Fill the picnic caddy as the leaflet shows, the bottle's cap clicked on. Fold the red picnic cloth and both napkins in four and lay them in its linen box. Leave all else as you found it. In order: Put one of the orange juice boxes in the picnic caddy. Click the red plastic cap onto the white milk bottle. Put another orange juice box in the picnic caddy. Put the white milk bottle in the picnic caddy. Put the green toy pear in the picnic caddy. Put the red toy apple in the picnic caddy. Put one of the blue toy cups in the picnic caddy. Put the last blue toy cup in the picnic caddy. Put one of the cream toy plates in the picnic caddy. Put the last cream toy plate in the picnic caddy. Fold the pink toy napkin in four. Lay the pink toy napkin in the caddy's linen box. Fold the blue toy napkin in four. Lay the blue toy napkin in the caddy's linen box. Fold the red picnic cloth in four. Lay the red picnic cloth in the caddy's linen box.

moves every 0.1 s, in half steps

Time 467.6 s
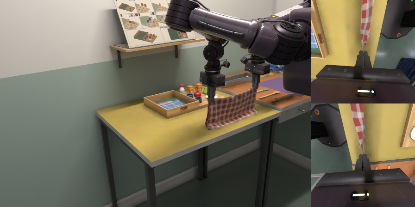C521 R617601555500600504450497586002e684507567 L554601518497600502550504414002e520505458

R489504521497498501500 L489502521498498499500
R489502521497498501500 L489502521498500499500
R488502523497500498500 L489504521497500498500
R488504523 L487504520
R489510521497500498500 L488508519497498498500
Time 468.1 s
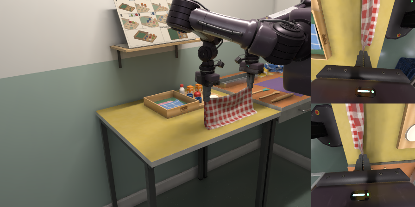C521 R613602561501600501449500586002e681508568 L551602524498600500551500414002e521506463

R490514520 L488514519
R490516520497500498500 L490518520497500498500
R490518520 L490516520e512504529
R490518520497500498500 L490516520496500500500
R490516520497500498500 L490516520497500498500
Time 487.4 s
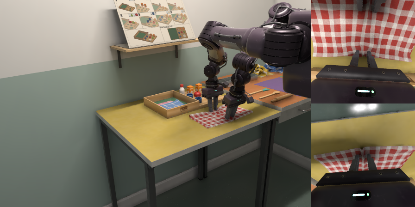C521 R583632541487597522413500450024e640516554 L569633566504600494414500450024e554528505

hold
hold
R501502498500500500494 L502502497500500500494
hold
R501502498500500500497 L501502498500500500497
hold
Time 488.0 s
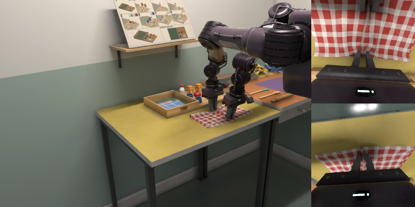C521 R583632541487597522413500450015e640516554 L569633566504600494414500450015e554527505

R503502499500500500496 L502504497500500500496
hold
R503502499500500500497
hold
R501502498500500500495 L502504497500500500494
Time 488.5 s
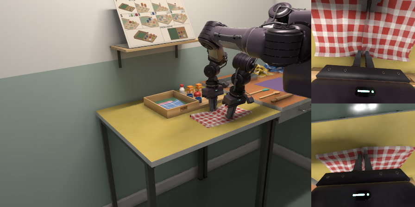C521 R583632541487597522413500450007e640516554 L569633566504600494414500449012e554527504

L502504497500500500494
hold
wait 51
R503504499498500499511
hold
R501502498500500500500
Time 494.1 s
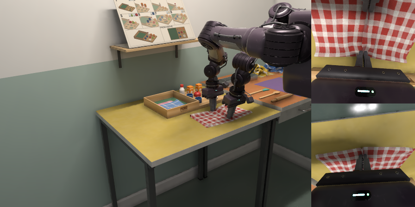C521 R583632541487597522413500450002e640516554 L569633566503600495414500449003e553527504

hold
hold
hold
R503504499500500500508
hold
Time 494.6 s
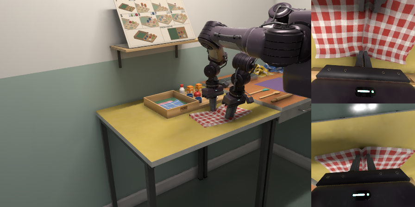C521 R583632541487597522413500450020e640516554 L569633566503600495414500449002e553527504

hold
hold
R504504500500500500508
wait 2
R504504498
R504504498499500497507
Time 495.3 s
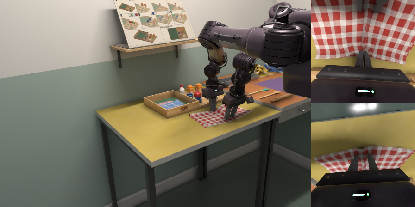C521 R583632541486596522413499450028e640516554 L569633566503600495414500449003e553527504

hold
R503504499500500500500
hold
R504504500500500500507
hold
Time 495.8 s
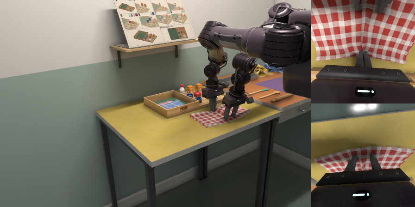C521 R583632541487597522413500450041e640516554 L569633566503600495414500449002e553527504

hold
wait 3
R503494499502500501500
R502486501503500502500
R495486511507500504500
R490492520508500505500
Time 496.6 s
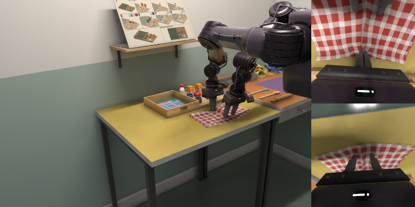C521 R582630543485595526414500450041e640515554 L569633566503600495414500449002e553527504

R493502515507500504500
R498510503
R501512498
R503510499
Re501512503
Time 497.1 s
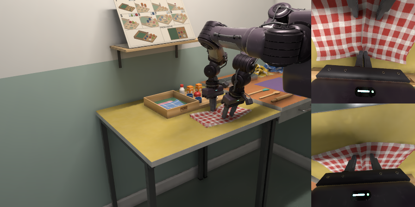C521 R581632544483594528414500450041e640516553 L569633566503600495414500449002e553527504

R503504499
hold
hold
R503504499500500500494
hold
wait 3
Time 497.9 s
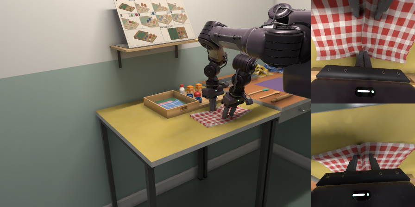C521 R582632544483594528414500450036e640517554 L569633566503600495414500449002e553528504

hold
R501504498498500499494
hold
R501504498500500500500
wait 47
R501504498500500500494
hold
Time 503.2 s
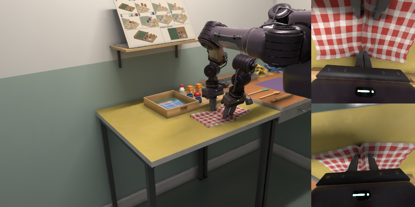C521 R582632544484594529414500450030e640517553 L569633566503600495414500449002e553528504

hold
hold
hold
R503504499498500499497
hold
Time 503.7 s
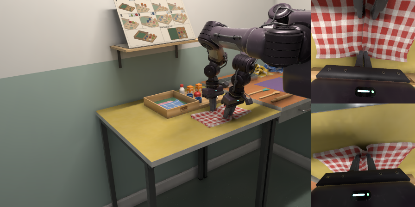C521 R581632544484595528414500450021e640517553 L569633566503600495414500449002e553528504

hold
R501504498500500500496
hold
R503504499500500500497
hold
